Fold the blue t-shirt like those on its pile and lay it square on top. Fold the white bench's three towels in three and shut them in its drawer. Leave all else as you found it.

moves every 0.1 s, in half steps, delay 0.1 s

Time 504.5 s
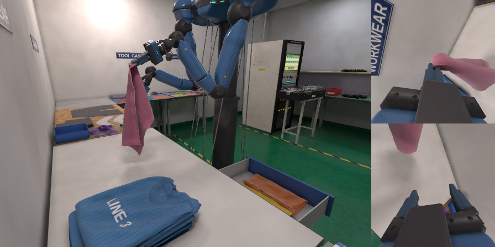C517 R420550533455574450423439480080e516529593 L442496472419548467528582549005e543528498

R515502494484516487500 L482504499527482497500
R515500494484514487500 L483502501525482498500
R516500496484516487500 L483502501525482498500
R517502495484516487500 L482502499528480499500
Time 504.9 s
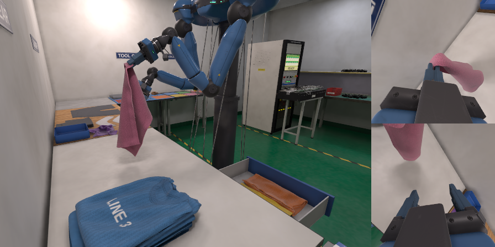C517 R423550532456572446416446497080e519528595 L438496472424556466522570568004e534525498

R519502494482516488500 L484502498528480499500
R517500495484516487500 L485502500525482498500
R516500496484516487500 L483502501525482498500
R516502496484516487500 L482502499525482498500
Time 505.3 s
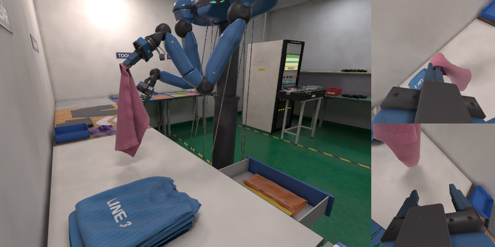C517 R427551531456569443412456515080e523526597 L434497472430564467511555583004e526522497

R517502495483514485500 L482502499527482497500
R517502495483514485500 L483502501528482499500
R516500496484516487500 L483502501526482500500
R517500493484516487500 L483502501525482498500
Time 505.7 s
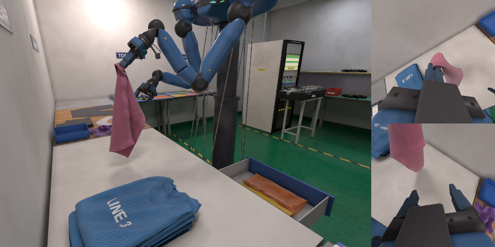C517 R430551530456566439410468531080e527525599 L429498472436571472500537593004e518518495

R517502493482516488500 L484502498527480497500
R516502496482516488500 L484502498527480497500
R518502497484516487500 L482502499525482498500
R517500495484516487500 L483502501526482500500
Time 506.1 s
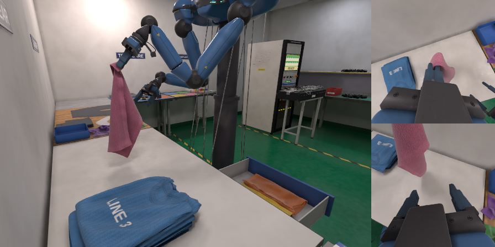C517 R434552529454562436413482545080e531523603 L426498472441578477486518597004e512514493

R517500495484516487500 L483502501526482500500
R517502495484516487500 L482502499525482498500
R516502496484514487500 L485502500525482498500
R509500496491508493500 L492500501515490500500
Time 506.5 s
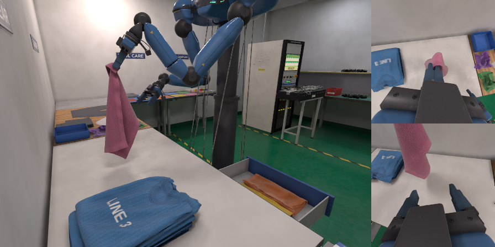C517 R438552527452558435418497557080e534520607 L422499472445582485473499596004e508510491

hold
L500498500
hold
hold
